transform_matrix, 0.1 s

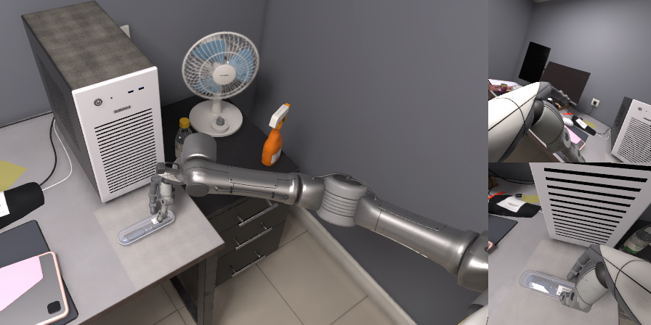R 752 155 36, -31 45 -84, 93 -3 -37, 15, tips 15 29 134, 16 73 135, 7 48 68, -11 47 61. L 409 431 289, 82 -38 -43, -54 -77 -34, 104, tips 9 10 133, 25 -112 135, 7 -113 135, -11 -113 131. Camera 158 397 913, 52 -45 -73, -58 -81 9
right matrix: 0.190 0.930 -0.315 0.752 0.893 -0.030 0.450 0.155 0.409 -0.366 -0.836 0.036; gripper: 0.015; thumb: 0.015 0.029 0.134; index: 0.016 0.073 0.135; middle: 0.007 0.048 0.068; ring: -0.011 0.047 0.061
left matrix: 0.204 -0.537 0.819 0.409 -0.510 -0.772 -0.379 0.431 0.835 -0.340 -0.432 0.289; gripper: 0.104; thumb: 0.009 0.010 0.133; index: 0.025 -0.112 0.135; middle: 0.007 -0.113 0.135; ring: -0.011 -0.113 0.131

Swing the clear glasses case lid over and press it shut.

right matrix: 0.124 0.976 -0.180 0.762 0.894 -0.031 0.446 0.156 0.430 -0.216 -0.877 0.040; gripper: 0.023; thumb: 0.014 0.023 0.134; index: 0.016 0.079 0.135; middle: 0.007 0.047 0.074; ring: -0.011 0.046 0.066
left matrix: 0.204 -0.536 0.819 0.409 -0.511 -0.772 -0.378 0.431 0.835 -0.341 -0.431 0.289
